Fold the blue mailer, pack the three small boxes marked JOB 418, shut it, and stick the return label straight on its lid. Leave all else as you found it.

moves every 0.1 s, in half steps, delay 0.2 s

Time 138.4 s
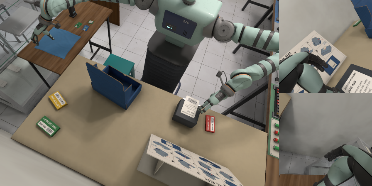C562 R380695428500600501413500450078t512494604i517583606m503585606e447658497 L593685330471595492566526570053t513493604i518428606m503428605e685630383

R503496503e500456497
Re503460494 Le500504497
Re503462492
Re502472490
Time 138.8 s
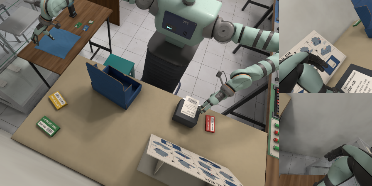C562 R380694428500600500413500450078t512494604i517583606m503585606e447647497 L593685330471595492566526570053t513493604i518428606m503428605e685630383

Re503476492
Re503478492
Re502476487
hold
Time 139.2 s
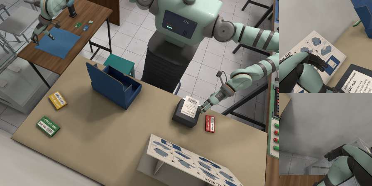C562 R380694428500600500413500450078t512494604i517583606m503585606e448639496 L593685330471595492566526570053t513493604i518428606m503428605e685630383

R501498504
hold
hold
hold
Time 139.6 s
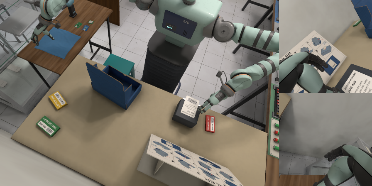C562 R380695428500600500413500450078t512494604i517583606m503585606e448636495 L593685330471595492566526570053t513493604i518428606m503428605e685630383

B501500502
B505500512
B511501527
B517502542
B521503554
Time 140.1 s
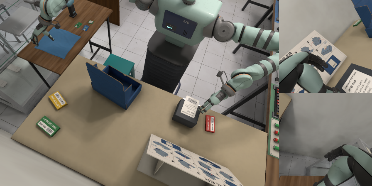C562 R380694425500600500414500449078t512494604i517583606m503585606e447636492 L595685330471595491565527571053t513493604i518428606m503428605e686630383

B525503562
B527503567
B527504569
B526504566
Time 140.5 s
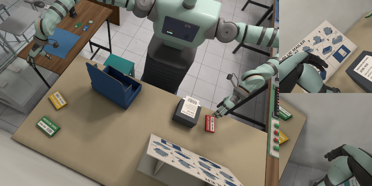C562 R386695385500600500423501436078t512494604i517583606m503585606e442636462 L613685325473595487553526580053t513493604i518428606m503428605e694630392

B523503558
B519502548
B514501535
B508501520
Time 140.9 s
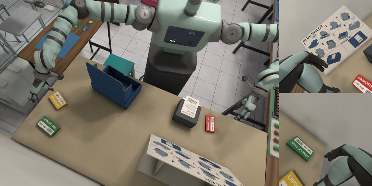C562 R403695337500600501437501422078t512494604i517583606m503585606e442636424 L637685323476595482536526589053t513493604i518428606m503428605e703630405

hold
hold
hold
hold
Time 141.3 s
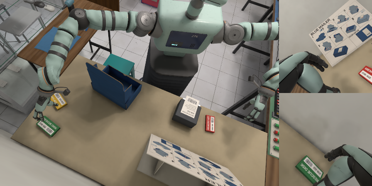C562 R411695321500600501443501418078t512494604i517583606m503585606e444636411 L646685323477595480530526592053t513493604i518428606m503428605e706629411

hold
hold
hold
hold
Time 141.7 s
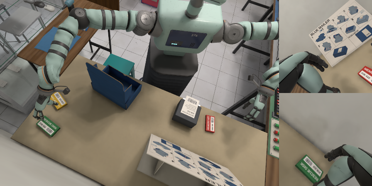C562 R411695321500600500443500418078t512494604i517583606m503585606e444636410 L645685324477595480530526592053t513493604i518428606m503428605e706630410

E498499
E483495
E455488
E422479
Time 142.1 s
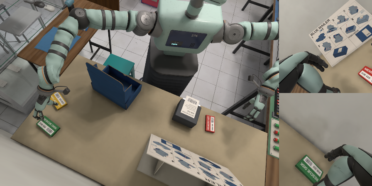C562 R411695322500600500443500418078t512494604i517583606m503585606e444636411 L645685324477595480530526592053t513493604i518428606m503428605e706630410

E395471
E385468
E393471
E419478
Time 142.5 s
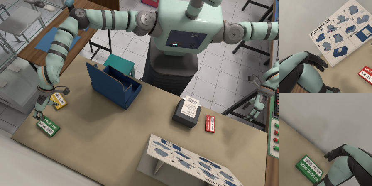C562 R411695321500600500443500418078t512494604i517583606m503585606e444636410 L645685323477595480530526592053t513493604i518428606m503428605e706630410

hold
hold
hold
hold
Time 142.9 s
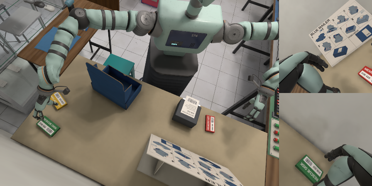C562 R411695321500600500443500418078t512494604i517583606m503585606e444636411 L645685324477595480530526592053t513493604i518428606m503428605e706630410

hold
hold
hold
R477522483t500496499i500506498m500505500
R452550463
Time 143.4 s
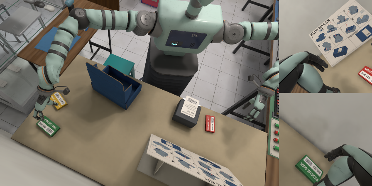C562 R411695321500600500443500418078t512494604i517583606m503585606e444636411 L645685323477595480530526592053t513493604i518428606m503428605e706630410

R448566456
R453564461
R473538479
R492510495
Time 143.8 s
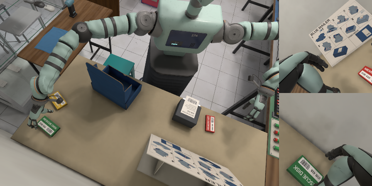C562 R401706314501600501443501418081t512490603i517588605m503590606e447645399 L645685323477595480530526592053t513493604i518428606m503428605e706630410

hold
R502496504497500501500
hold
hold
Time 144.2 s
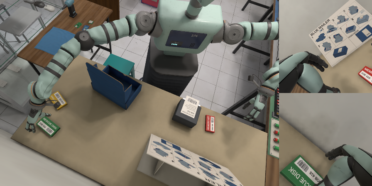C562 R399709312500600500443500418081t512490603i517588605m503590606e449651393 L645685324477595480530526592053t513493604i518428606m503428605e706630410

R502496501
hold
R506514506t500504501i500495500m500495499
R512548507
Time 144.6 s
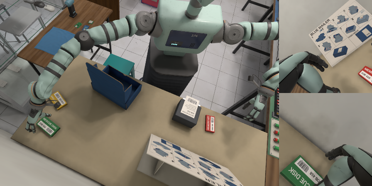C562 R399710312500600500443500418081t512490603i517588605m503590606e449651393 L645685323477595480530526592053t513493604i518428606m503428605e706630410

R514560508t500506501m500496500
R508540505t500506500m500494500
R503522502t500505500m500494500
R501516503t500505500m500495500
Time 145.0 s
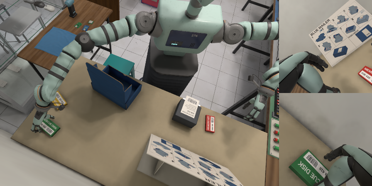C562 R401719313500600500443500418074t513495605i517580607m503585605e449655394 L645685324477595480530526592053t513493604i518428606m503428605e706630410

R501510503t500505500i501507498m500495500
Rt500505500m500495500
R503498502t500505500m500495500
Rt500505500m500495500
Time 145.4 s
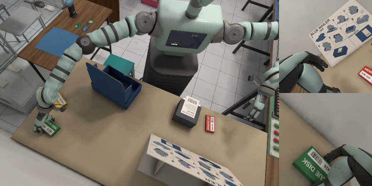C562 R401723313500600500443500418065t513502604i518582606m503577605e450658393 L645685323477595480530526592053t513493604i518428606m503428605e706630410

Rt500505500i500504499m500495500
Rt500501500i500503499m500499500
Rt500505500i500499500m500499500
Rt500509500i500495501m500498500
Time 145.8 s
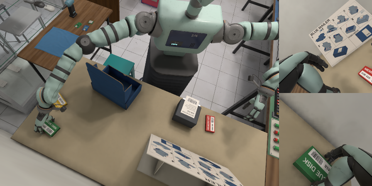C562 R401723313500600500443500418061t513505604i518585606m503573605e450658393 L645685323477595480530526592053t513493604i518428606m503428605e706630410

Rt500511500i500494502m500496500
hold
R501490503t500509499i500496501m500492499
R501478503
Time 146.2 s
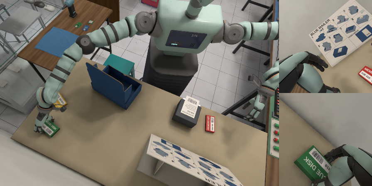C562 R401723313500600500443500418056t513509605i518581607m503575605e450658393 L645685323477595480530526592053t513493604i518428606m503428605e706630410

R502454501
R502422501m501491499
R511408512
R527412524e484430544
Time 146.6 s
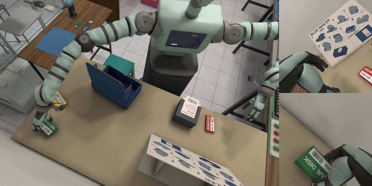C562 R401717313500600500443500418054t513509604i518578607m503575605e449655394 L645685323477595480530526592053t513493604i518428606m503428605e706630410

R541420537500500500500e484432556
R550428548
R544446539
R523474519
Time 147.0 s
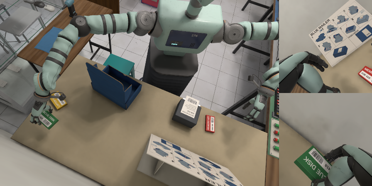C562 R407699318500600499443499418054t513509604i518578607m503575605e445641404 L645685323477595480530526592053t513493604i518428606m503428605e706630410

hold
Rt498508500
hold
hold
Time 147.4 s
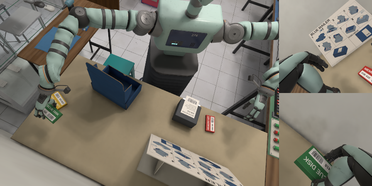C562 R411694322500600500443500418054t513509604i518578607m503575605e444636411 L645685323477595480530526592053t513493604i518428606m503428605e706630410

R501494506
R503494507
R503494507
hold
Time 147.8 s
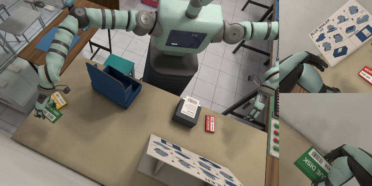C562 R411694322500600500443500418055t512509605i518578607m503574605e444635412 L645685324477595480530526592053t513493604i518428606m503428605e706630410

hold
hold
B498500496
B494500484
B488499468
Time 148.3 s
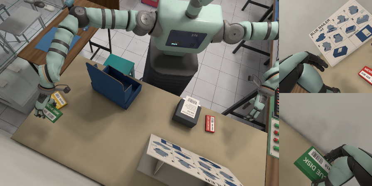C562 R411694323500600500443500418055t512509605i518578607m503574605e444635412 L645685323477595480530526592053t513493604i518428606m503428605e706630410

B482499454
R498494508 B477499443
B474499435
B473499432
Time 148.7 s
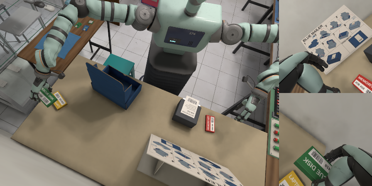C562 R399694348500600500434500425055t512509605i518578607m503574605e442635430 L632685322475595483540526588053t513493604i518428606m503428605e703629404

B473499432
B475499436
B478499444
B482499455
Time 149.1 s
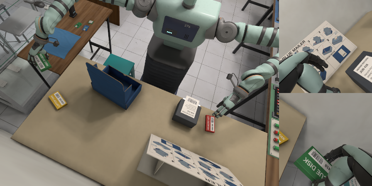C562 R384694399500600500420500440055t512509605i518578607m503574605e443635468 L606685326472595488557526577053t513493604i518428606m503428605e693630391

B488499469
Rt500509499 B494500485
hold
hold
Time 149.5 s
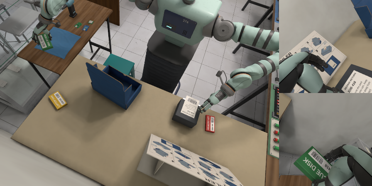C562 R380694430500600499413500450055t512509605i518578607m503574605e448635495 L592685331471595492566526570053t513493604i518428606m503428605e684630382

hold
hold
hold
hold
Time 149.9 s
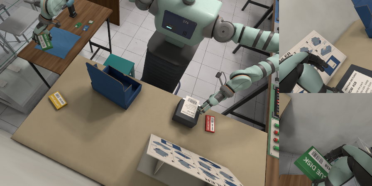C562 R380694429500600500413500450054t512509604i518578607m503575605e448635496 L592685329471595492566526570053t513493604i518428606m503428605e684630382

hold
hold
E504501
E524507
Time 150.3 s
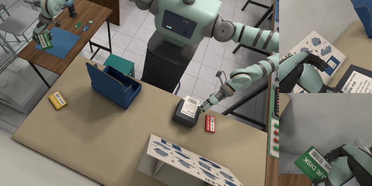C562 R380694429500600500413500450054t512509604i518578607m503575605e448635496 L592685330471595492566526570053t513493604i518428606m503428605e684630382

E555517
E587526
E606532
E606531
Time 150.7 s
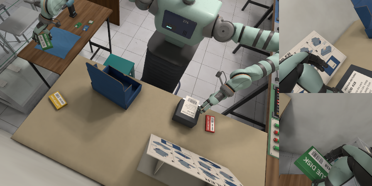C562 R380694429500600500413500450054t512509604i518578607m503575605e448635496 L592685330471595492566526570053t513493604i518428606m503428605e684630382

E586526
E553516
hold
hold
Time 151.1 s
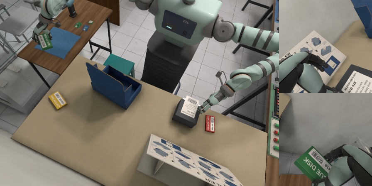C562 R380694429500600500413500450054t512509604i518578607m503575605e448635496 L592685330471595492566526570053t513493604i518428606m503428605e684630382

hold
hold
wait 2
R547496502500484500500
R594496501500470500500
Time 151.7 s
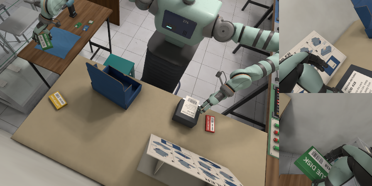C562 R380694429500600500413500450054t512509604i518578607m503575605e448635496 L592685330471595492566526570053t513493604i518428606m503428605e684630382

R611496503500466500500
R611496503500464500500
R611498503501464499500
R609500499501464499500
